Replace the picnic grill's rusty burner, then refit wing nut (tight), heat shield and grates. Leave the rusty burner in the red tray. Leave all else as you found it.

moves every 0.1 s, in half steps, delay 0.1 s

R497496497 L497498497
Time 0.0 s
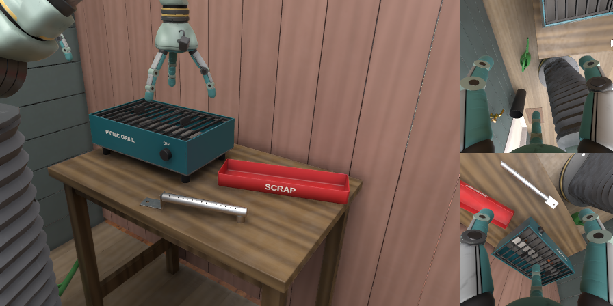C524 R475552459500600500402500520142t500418647i571541647m429541647e485468394 L372543513500600500598500480142t500582647i571459647m429459647e306492489

B503500496
B512498486
B523496473
B534494460
R506504508 B542492451
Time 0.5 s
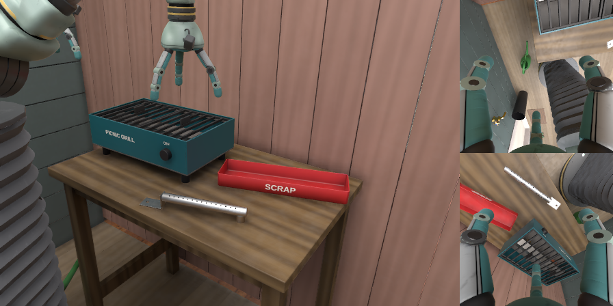C524 R483552458500600500404500527142t500418647i571541647m429541647e489468393 L384542519500600500596500473142t500582647i571459647m429459647e317492501

B546491446
B546491446
B543491448
B537492455
B529495465
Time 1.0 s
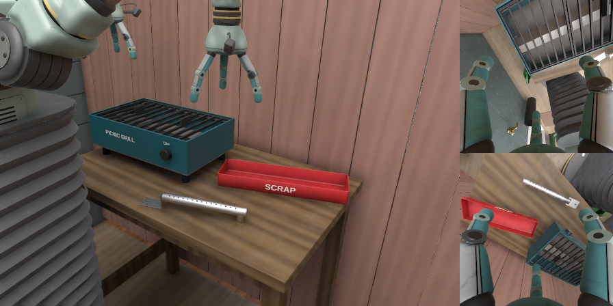C524 R507552455499600500411500545142t500418647i571541647m429541647e499468388 L421543534500600500589500455142t500582647i571459647m429459647e350491528

B518497478
B507499491
hold
hold
hold
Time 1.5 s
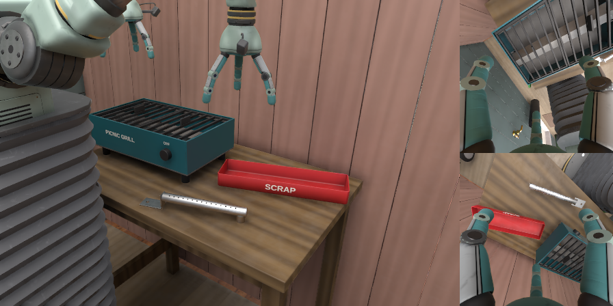C524 R510551453500600500413500549142t500418647i571541647m429541647e500468387 L427542535500600500587500452142t500582647i571459647m429459647e357491533

hold
L504502504
hold
hold
hold
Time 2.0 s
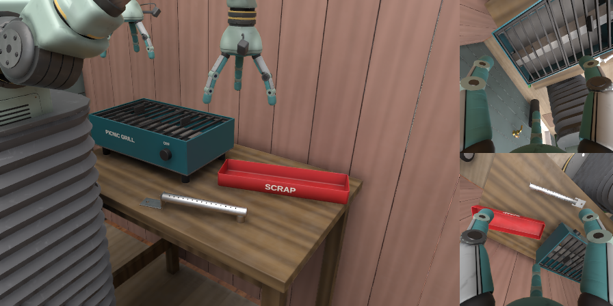C524 R511552454500600500413500549142t500418647i571541647m429541647e500468388 L428543536500600500587500452142t500582647i571459647m429459647e358492533

hold
hold
hold
Rt500505500i496498500m504498500 L487504504500494500500t500495500i495503500m505503500
Rt500512500i490494500m510494500 L475510508500486500500t500488500i489506500m511506500
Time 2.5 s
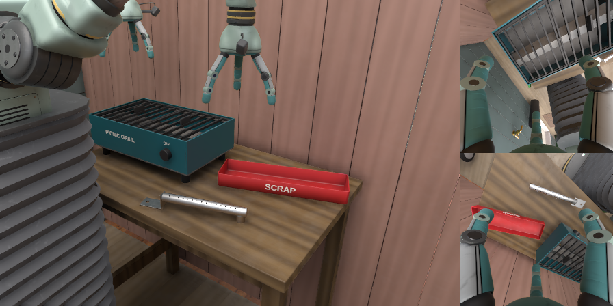C524 R511552453500600500413500549142t500419647i570540647m430540647e500468388 L428543536500600500588500452142t500581647i570460647m430460647e358492533

Ri490494500m510494500 L458520517500474500500t500488500i490506500m510506500
Rt500509499i491495499m509495499 L443528523500466500500t500490500i491505500m509505500
Rt500506500i491495500m509495500 L435534528500460500500t500494500i490506500m509506500
Rt500505500i490494500m510495500 L431536530500458500500t500495500i490506500m510506500
Rt500506500i490494500m510494500 L432536531500458500500t500495500i491505500m510505500
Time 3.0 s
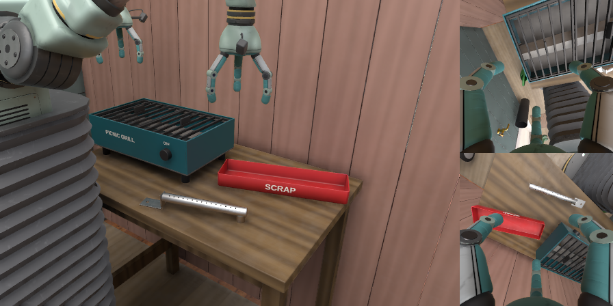C524 R510552453500600500413500549111t500434647i554531647m446531647e500468388 L416550541500600500597500476110t500565647i553469647m446469647e346497537

Rt500507500i490494500m510494500 L432536528500458500500t500494500i496502500m504502500
Rt500508500i490494500m510494500 L432536528500458500500t500493500i496502500m504502500
Rt500508500i490494500m510494500 L432536528500458500500t500492500i497502500
Rt500508500i490494500m510494500 L432536528500458500500t500495500i489507499m512507499
Rt500508500i490494500m510494500 L434536530500456500500t500501500i499501500m501501500
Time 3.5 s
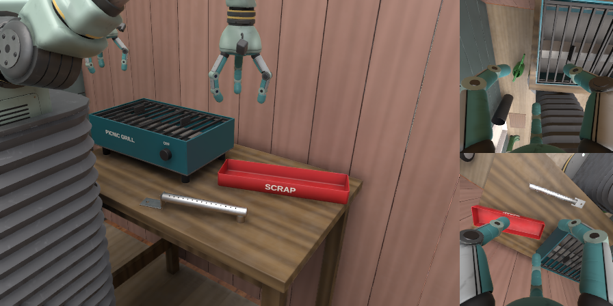C524 R511552453500600500413500549081t500446647i539522647m461523647e500468388 L401558548500600500600500509091t500555647i545474647m454474647e331504540

Rt500509500i489494500m511494500 L432536531500456500500t500498500
Rt500511500i489494500m511494500 L432536528500458500500
Rt500512500i489494500m511494500 L434536530501458499500m498499500
Rt500512500i489494500m511494500 L436534527500460500500
Rt500512500i495497500m505497500 L446528523500466500500
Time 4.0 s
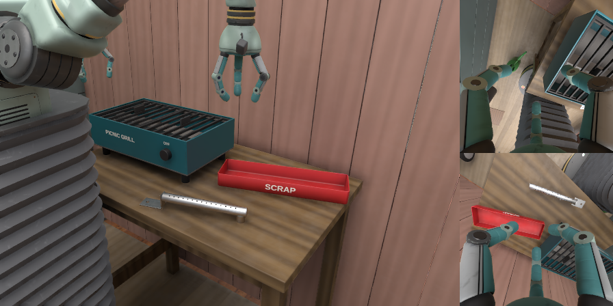C524 R510552453500600500413500549046t500462647i524514647m476514647e500468388 L387567555501600500591500542091t500554647i546474647m454473647e318511540

Rt500512500i495497500m505497500 L460520517500476500500
Rt500512500i497498500m503498500 L477510508
Rt500503499i493496498m507496498
Rt500513494i481489490m519489490 L499498499501498501500
Rt500504499i496498498m504497498
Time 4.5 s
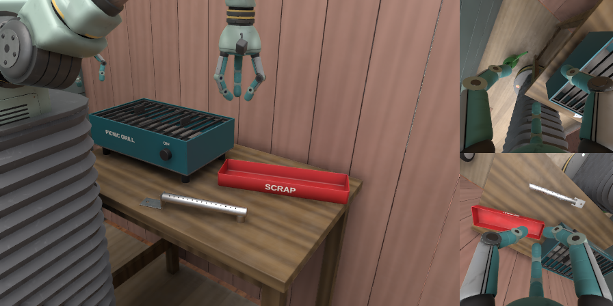C524 R510552453500600500413500549021t500477645i513508645m486508645e500468388 L382570557500600500586500551091t500553647i546473647m454473647e313513539

Rt500511497i490494495m510494495
Rt500496503i510506505m490506505
Rt500497502
R497494497 L497496497
R496494496t500499501 L497494497
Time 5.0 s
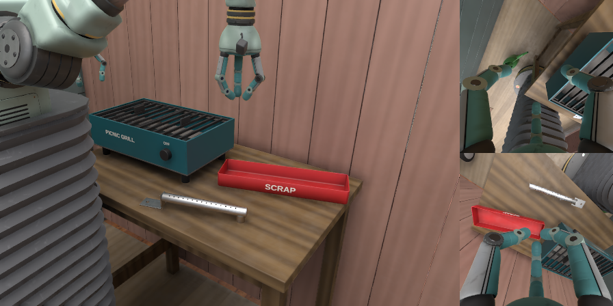C524 R510552453500600500413500549023t500479646i517510646m483510646e500468388 L382570557500600500586500552091t500553647i546473647m454473647e314513539

hold
L497496497
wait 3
R499496499500502500500
R500496497503504500500
R503494494504506501500
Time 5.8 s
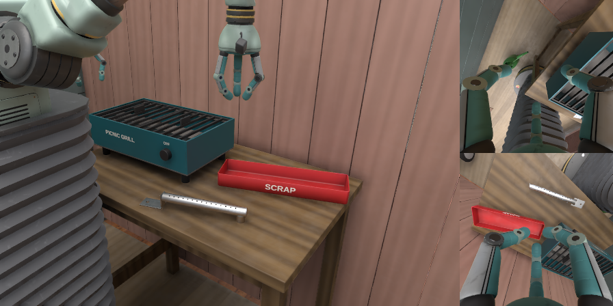C524 R510552453500600500413500549026t500479646i518510647m482511647e500468387 L382569557500600500586500552091t500553647i546473647m454473647e313513539

R506492492507508501500
R510490490510514501500
R514488489514518503500
R517490486518522504500
R518490484520524506500
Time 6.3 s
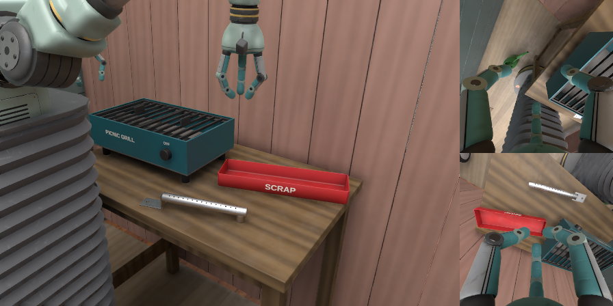C524 R512550452498600507418494557026t500479646i518510647m482511647e501471379 L382569557500600500586500552091t500553647i546473647m454473647e313513539

R517490486523528508500e514546441
R517490489525530511500e514556438
R514494492528530514500e516568436
R513496496530530516500e516576439
R510498504533530518500e517584443
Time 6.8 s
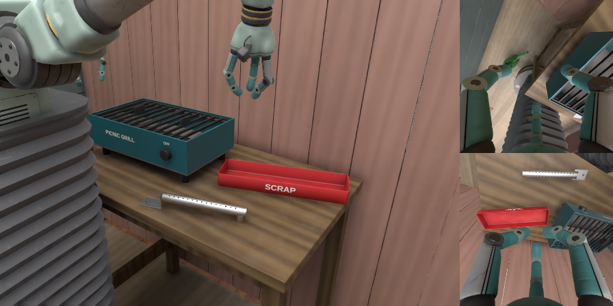C524 R517549450494596528434475571026t500479646i518510647m482511647e504485364 L382570557500600500586500552091t500553647i546473647m454473647e313513539

R504498513534530523500e520594455
R497500525534530525500e521602465
R489498537534526528500e524612479
R482496550535522530500e525614497
R475494559535516533500e527618510
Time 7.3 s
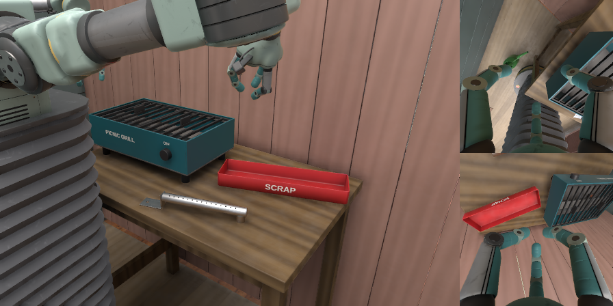C524 R517549456486583554458446573026t500479646i518510647m482511647e508508356 L382569557500600500586500552091t500553647i546473647m454473647e313513539

R466498568530512535500
R456510575521504535500e533624558
R448530578510494533500e533622583
R438544582501484527500e530612603
R428552586493476518500e526596622
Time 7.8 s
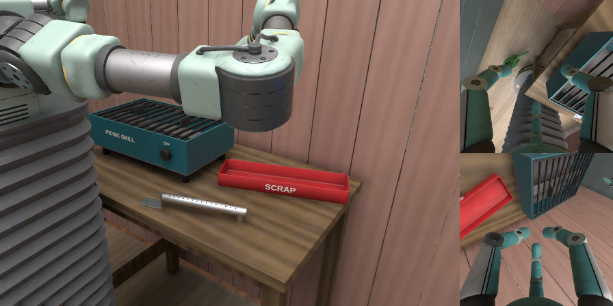C524 R508551473468567568479426563026t500479646i518511647m482511647e515534369 L382569557500600500586500552091t500553647i546473647m454473647e314513539

R419556586487470510500
R417558583482466499500
R419558581477462489500
R422554575473462479500
R428546569472462472500e490502654
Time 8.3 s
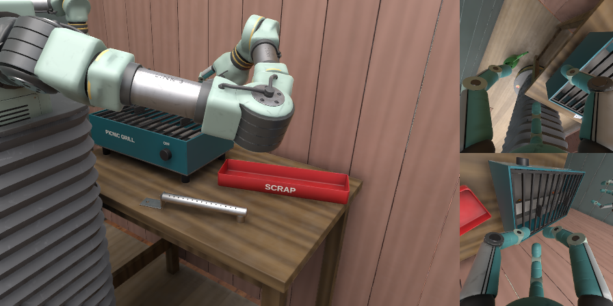C524 R491565492452573548465433566026t500479646i518511647m482511647e517546400 L382569557500600500586500552091t500553647i546473647m454473647e313513539

R435536562473462465500e483486650
R441524557473464462500e476474643
R448512550475468460500e470462634
R453500544477474460500e466456622
R460492537482478462500e465450606
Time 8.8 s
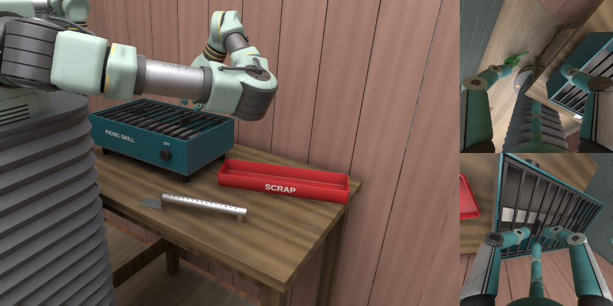C524 R477573505465592518432462562026t500479646i518511647m482511647e512540431 L382570557500600500586500552091t500553647i546473647m454473647e313513539

R467488533483482463500e463450593
R475484525486484466500e463450582
R480482523489488469500e465456569
R484480518490490473500e468458558
R487482513493494479500e473466544
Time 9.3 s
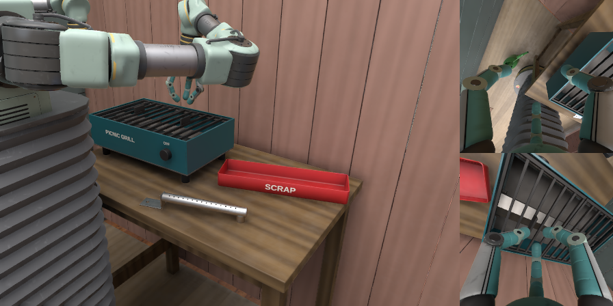C524 R472570511490599504417489555026t500479646i518511647m482511647e505529448 L382570557500600500586500552091t500553647i546473647m454473647e313513539

R492486508494496483500e477478534
R493488504497498489500e486484520
hold
hold
hold
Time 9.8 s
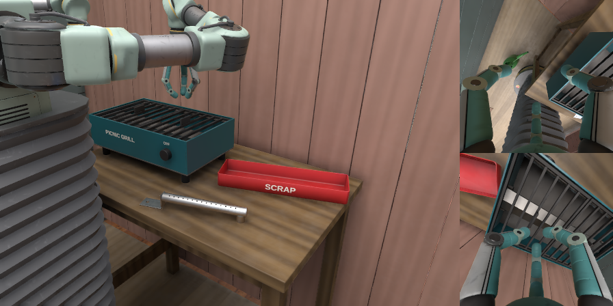C524 R470568513500600500415500553026t500479646i518511647m482511647e502526452 L381570557500600500586500552091t500553647i546473647m454473647e313513539

hold
hold
R501498499
R503498497
hold
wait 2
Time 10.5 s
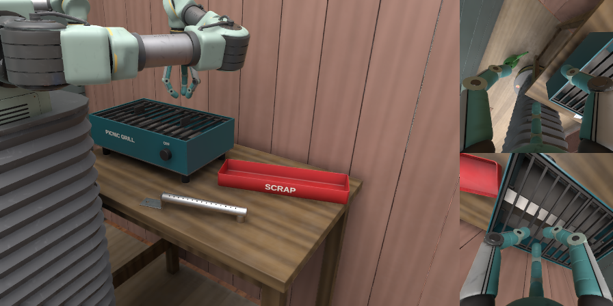C524 R471568513500600500415500553026t500479646i518511647m482511647e502526452 L382570557500600500586500552091t500553647i546473647m454473647e313513539

R500510497
R501524499
R501542499
R504552499501498499500
R503554497
R501550499
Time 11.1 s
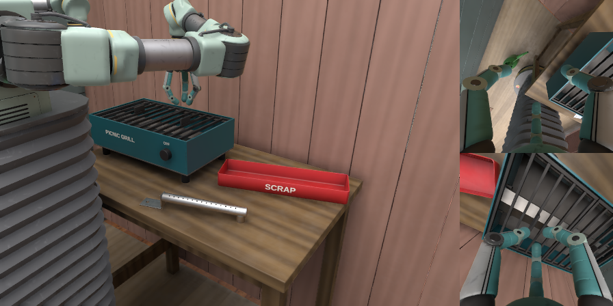C524 R471576513500600500415500553026t500479646i518511647m482511647e502532451 L382570557500600500586500552091t500553647i546473647m454473647e313513539

R500546497500500500500
R500542497
R500538497
R500530497
R500520497
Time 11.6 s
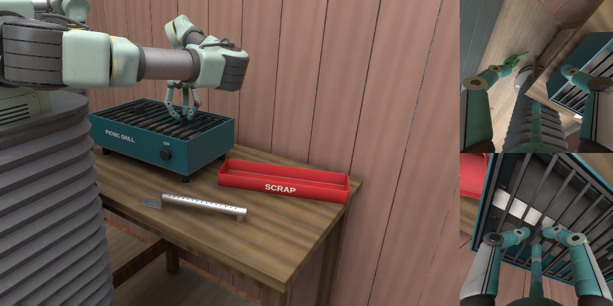C524 R471587513500600500415500553026t500479646i518511647m482511647e502538451 L382570557500600500586500552091t500553647i546473647m454473647e313513539

hold
hold
hold
Rt500504500i497498500m503498500
Rt500505500i496497500m504497500
Rt500505500i496497500m504497500
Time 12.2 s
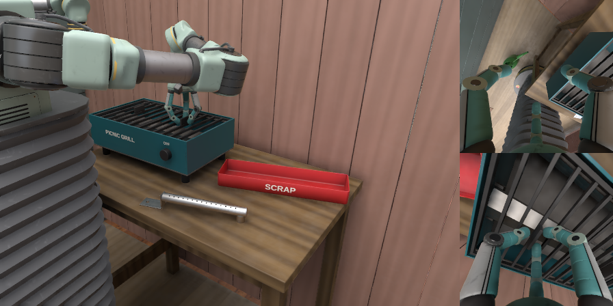C524 R471589513500600500415500553023t500481647i517510647m483510647e502539450 L382570557500600500586500552091t500553647i546473647m454473647e313513539

Rt500505500i496497500m504497500
Rt500505500i495498500m505498500
Rt500505500i495498500m505498500
Rt500499500i495497500m505497500
Rt500499500i495497500m501499500
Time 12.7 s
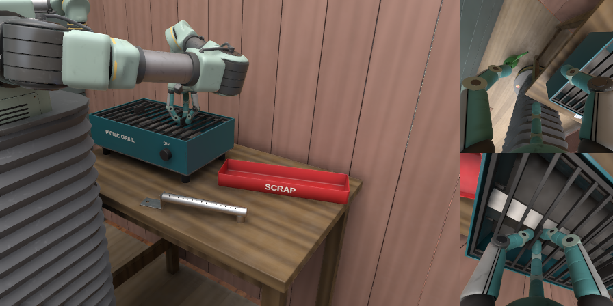C524 R471589513500600500415500553010t500487647i511507647m489507647e502539450 L382570557500600500586500552091t500553647i546473647m454473647e313513539

Ri495496499
Ri494496499
Rt500513493i485490489m516490490
Rt500525485i472483475m530482476
R500496497t500533477i466479462m536479464
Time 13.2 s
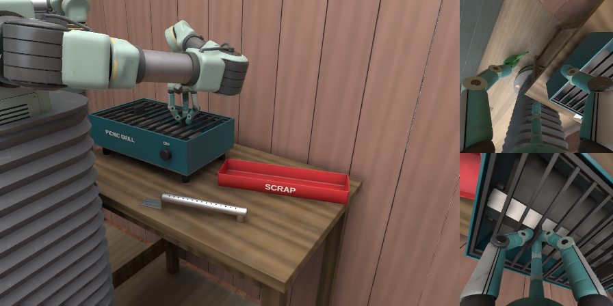C524 R471589513500600500415500553002t500487646i505504646m494504645e502539450 L382570557500600500586500552091t500553647i546473647m454473647e313513539

R499484499t500531478 L499498499500492500500
R500470497 L499496499500482500500
R503446494i467479464 L497496497500468500500
R511428483 L499496496500458500500
R533430456 L499498496500454500500
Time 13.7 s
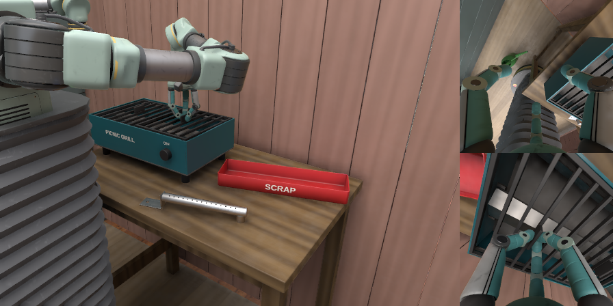C524 R472584513500600500415500553000t500488646i504504645m494504645e503535450 L381569558500600500578500563091t500553647i546473647m454473647e313513539

R558450428 L499498496500454500500
R576474407 L501498496500460500500
R583488400 L501496496500468500500
R583492400 L501496496500480500500
R582494401
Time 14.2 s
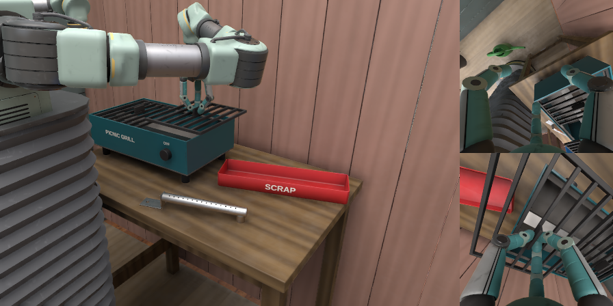C524 R486577496500600500415500553000t500488646i504504645m494504645e514531429 L382570557500600500555500584091t500553647i546473647m454473647e313515539

R579494401
R579496401
R579502401
R581512402
R579522404
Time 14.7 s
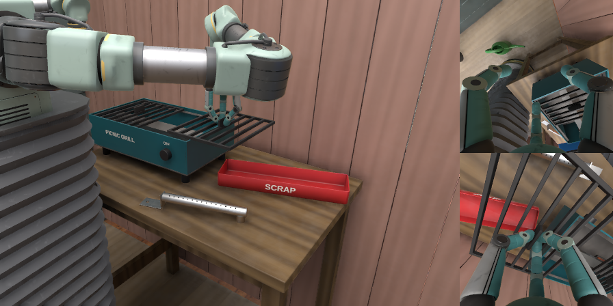C524 R505578474500600501415500553000t500488646i504504645m494504645e520530403 L382569557500600500553500585091t500553647i546473647m454473647e313515539

R578530405
R575536408 L497498500
R573540409
R573540409
R573540409
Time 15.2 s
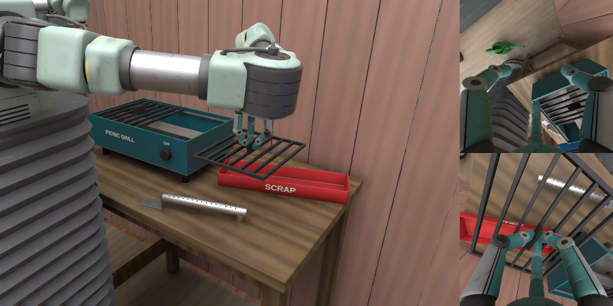C524 R523587453500600500415500553000t500488646i504504645m494504645e518530380 L382569557500600500553500585091t500553647i546473647m454473647e313515539

R573540409
R572542411
R571546412
R565552418
R552564434
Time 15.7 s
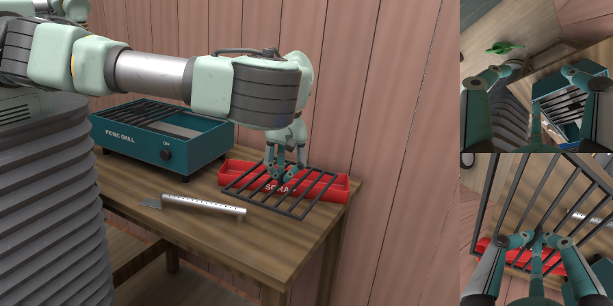C524 R540599433500600500415500553000t500488646i504504645m494504645e514529367 L382569557500600500553500585091t500553647i546473647m454473647e313515539

R537574452
R521580473
R507576487
R499558499
R496536499
